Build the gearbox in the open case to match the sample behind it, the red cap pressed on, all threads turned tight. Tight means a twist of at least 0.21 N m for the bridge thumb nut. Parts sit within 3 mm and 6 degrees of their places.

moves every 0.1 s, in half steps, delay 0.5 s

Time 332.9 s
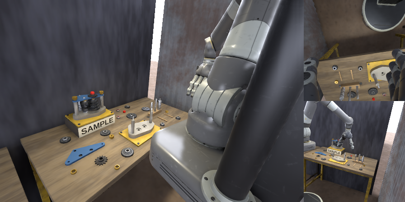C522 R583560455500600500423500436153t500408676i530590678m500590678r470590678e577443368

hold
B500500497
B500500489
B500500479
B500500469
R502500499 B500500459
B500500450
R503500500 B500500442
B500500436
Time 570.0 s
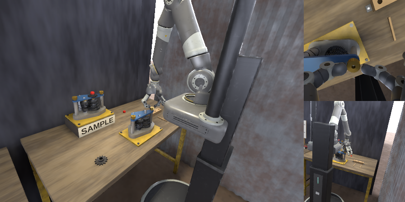C522 R510604480500600500581500559028t500473658i530612667m500524661r470612667e526447440

R499500498500396500500r500503497
R499498498500396500500r500501499
R499500498500398500500
R500500500500396500500
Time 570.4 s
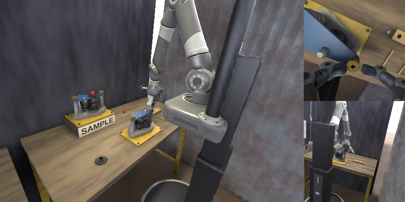C522 R510605480500600500511500599027t500473658i530623658m500524660r470622660e531446444

R500500500500396500500
R499500498498396501500
R500500497499396498500
R500500500500396500500
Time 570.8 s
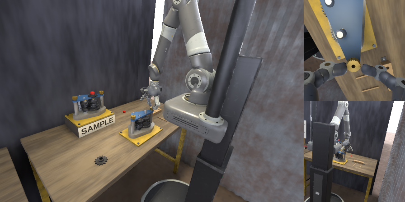C522 R510604480500600500435500576027t500473658i530625657m500524660r470625657e536446448

R499500498498396501500
R502500499500398500500t500505500m500495500
R503500500500398500500
R502500499500420500500t500505500
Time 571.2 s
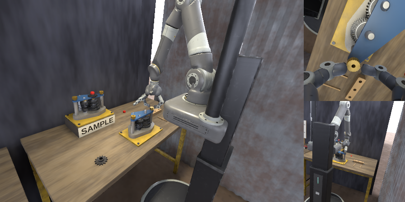C522 R510604480500600500400500504027t500473658i530624657m500524660r470625657e541446452

R500500500500464500500t500499499m500499500
Rt500501498m500496498r500498501
Rt500502498i500496503m500493497r500493506
Rt500504497i500491507m500492496r500493506
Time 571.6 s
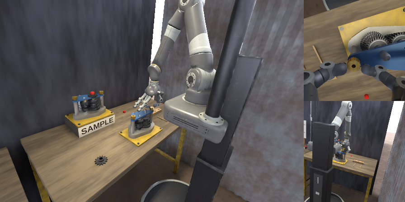C522 R510604479500600500429500430024t500475658i530624657m500522660r470625657e546447456

R500500500500526500500t500504498r500492506
R500500500500568500500t500505498i500492506m500492496r500492506
R498500501500598500500i500492506r500492506
R498500501500606500500i500492505r500492505
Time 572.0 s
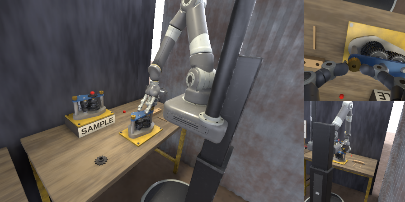C522 R510604479500600500450500414022t500476658i530624657m500521660r470623658e547447457

R498500501500606500500i500492505r500492505
R500500503500606500500i500492505r500492505
R500500503500606500500i500492505r500492505
R500500503502606499500i500492505r500492505
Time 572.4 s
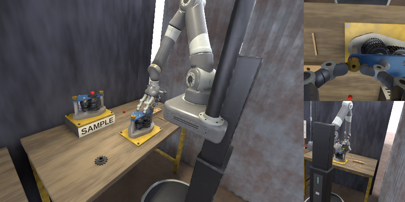C522 R510605479500600500423500436022t500476658i530615665m500520660r470614665e544446455

R500500503502606499500
R500500503500606500500
R500500503500606500500
R501500502500604500500
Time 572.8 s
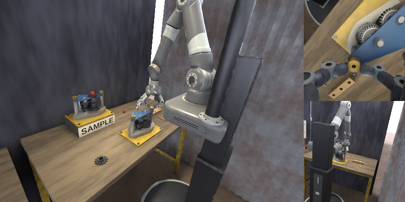C522 R510605480500600499401500514022t500476658i530605671m500520660r470605671e540446451

R501500502502606499500
R501500502502606499500
R501500502500604500500
R501500502500606500500
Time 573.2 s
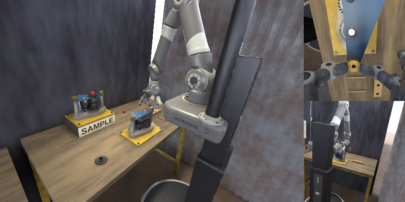C522 R510605480500600499444501583022t500476658i530599675m500520660r470598675e534446447

R501500502502606499500
R501500502502604499500
R501500502502604499500
R501500502502606499500
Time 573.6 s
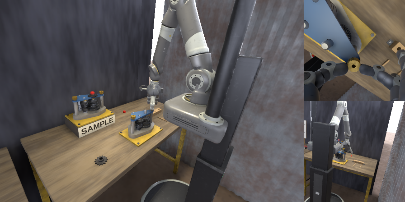C522 R510605480500600499523501597022t500475658i530598675m500520660r470598676e530446443

R501500502502606499500
R501500502500606500500e474510479
R500500500500606500500
R500500500499606498500
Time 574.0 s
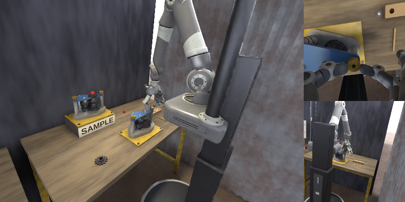C522 R510605480500600499587500549022t500475658i530598675m500520660r470598676e524447438

R500500500499578498500t500503499m500496498
R500500500500528500500t500499500m500499500
R503502500500474500500t500498500m500501500
R503502500500426500500t500496500m500503500
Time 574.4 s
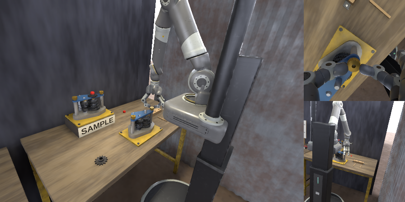C522 R510605479499600500595500468022t500476658i530598675m500520660r470598676e518449432

R501500502500400500500
R501498502500394500500t500498500i500509495r500509495
R500500500500394500500t500500499i500515491r500515491
R498500501500396500500t500501500i500516490r500520487
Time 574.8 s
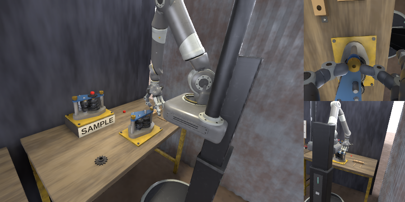C522 R510605479500600500574500433022t500476658i530598675m500521660r470598676e515450430

R500500503500396500500t500501500i500513490r500517487
R501500502500396500500i500511491r500511491
R500500500498396501500i500510492r500507494
R498500501498396501500r500505496
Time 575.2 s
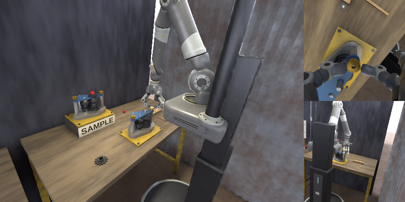C522 R510605480500600500600500502028t500473658i530602673m500523660r470602674e522448436

R498498501500396500500i500504497
R500498500500396500500
R500500500500396500500
R497500500498396501500
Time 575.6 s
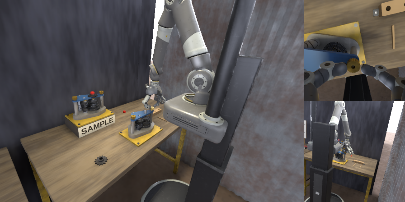C522 R510605480500600500567500574027t500474658i530619662m500524660r470621660e527447441

R497500500497396500500
R500500500500396500500
R499500498500396500500
R500500497500396500500
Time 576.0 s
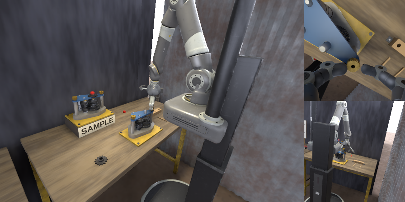C522 R510605480500600500491500600027t500474658i530625657m500524660r470625657e533446445

R502500499500396500500
R500500500498396501500
R499500498498396501500
R502500499500396500500
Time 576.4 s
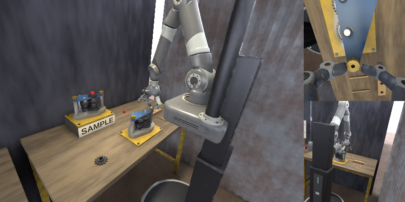C522 R510605480500600500421500561027t500474658i530625657m500524660r470625657e537446449

R502500499500398500500t500505500m500495500
R502500499500396500500
R500500500500420500500t500505500m500495500
R500500500500464500500t500499499m500499499
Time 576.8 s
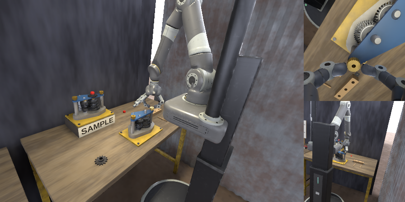C522 R509605480500600500401500483027t500474658i530625657m500524660r470625657e542446453

Rt500501498i500499501m500496498r500499501
Rt500503497i500496504m500493496r500495504
Rt500504498i500491507m500492496r500493506
R500500500500526500500i500491507r500493506
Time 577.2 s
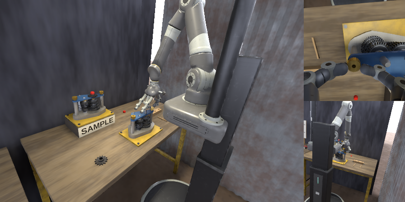C522 R510605479500600500443500418022t500476659i530625657m500521661r470625657e547447457

R500500500500570500500t500505498i500492506m500491496r500492506
R498500501500598500500i500492506r500492506
R498500501500606500500i500492505r500492506
R498500501500606500500i500492505r500492505
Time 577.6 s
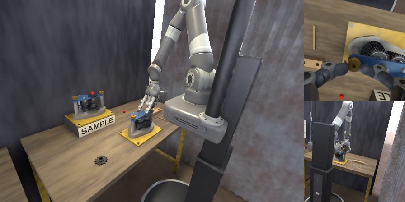C522 R510605479500600500450500413022t500476658i530623659m500521660r470622659e547447457

R500500503500606500500i500492505r500492505
R500500503500606500500i500492505r500495503
R500500503500606500500i500492504r500494503
R500500503500606500500
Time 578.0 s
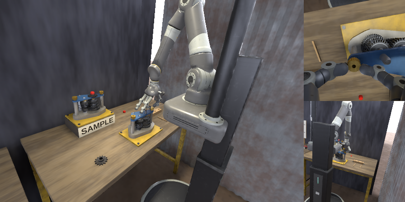C522 R510605480500600500411500454022t500476658i530612667m500521660r470613667e543446454

R500500503502606499500
R500500503502604499500i500496502r500495502
R501500502500604500500
R501500502500606500500r500495502
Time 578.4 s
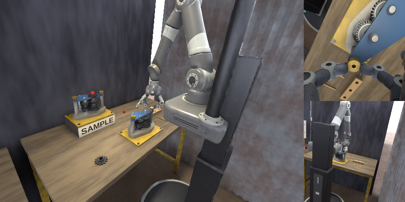C522 R510605480500600499406500535022t500476658i530602673m500520660r470605672e538446450

R501500502502606499500
R501500502502604499500
R501500502500604500500
R501500502500606500500
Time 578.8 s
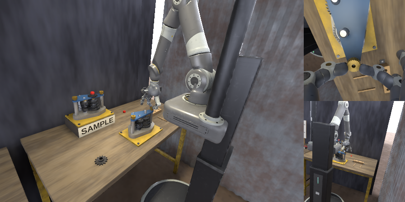C522 R510605480500600499462501593022t500475658i530597675m500520660r470599674e533446446

R500500500502606499500
R500502500502606499500
R501502502502606499500e477506480
R501500502502606499500
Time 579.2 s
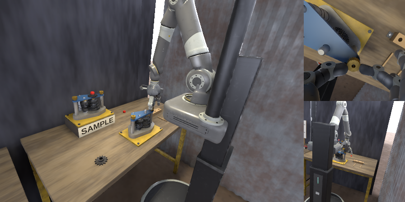C522 R510605480500600499543501590021t500475658i530595677m500520660r470595676e528447442

R500502500500606500500
R500502500499604498500
R500502500499604498500
R500502500500578500500t500503498m500496498
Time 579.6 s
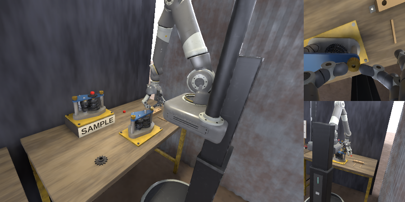C522 R510605480500600500596500529021t500475658i530595677m500520660r470595676e523448437

R500500500500528500500t500499500m500499500
R501500502500474500500t500498500m500501500
R501502502500424500500t500496500m500503500
R503502500500398500500t500495500m500504500
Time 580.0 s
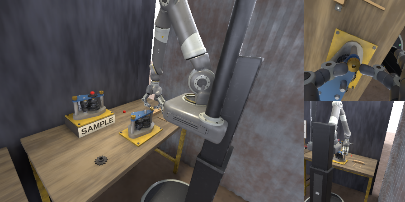C522 R510605479500600499586500450022t500476658i530595677m500520660r470595676e516450431

R501500502500390500500t500494500i500509496m500507500r500508496
R501498502500390500500t500496500i500517491r500516491
R500498500500392500500t500498500i500518489r500517491
R500500500500392500500i500514491r500516490
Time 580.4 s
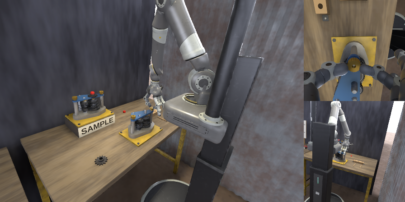C522 R510605480500600500583500444023t500475658i530595677m500521660r470595676e517450432

R498500501500392500500i500512491r500514490
R498500501498392501500i500511491r500511491
R498500501498392501500i500508493
R500500503500392500500r500504496
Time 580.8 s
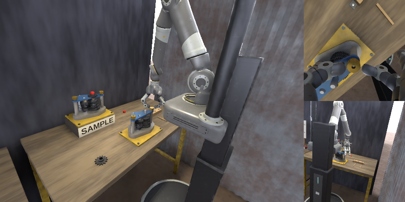C522 R510605480500600500597500525035t500470658i530606671m500527660r470605671e524447437

R500502500500392500500r500502498
R499504498500392500500
R497504500500394500500i500501499
R500506500498394501500
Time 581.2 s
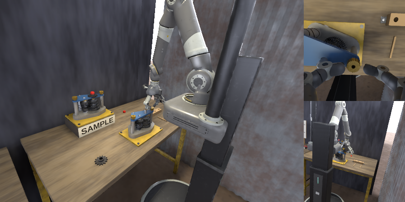C522 R510605480500600500545500589036t500469658i530620661m500528660r470621660e529446443

R500506500497392500500
R499506498500392500500
R499506498500392500500
R500504497500418500500
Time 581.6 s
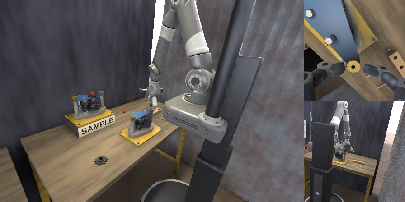C522 R510606480500600500462500593036t500469658i530624658m500528660r470624657e534446447

R500502500500464500500
R500500500
hold
hold
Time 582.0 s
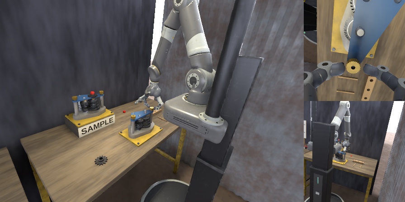C522 R509607480500600500405500532036t500469658i530625657m500528660r470624657e538447453

Rt500505500m500494500
hold
Rt500505500
Rt500499500m500494500
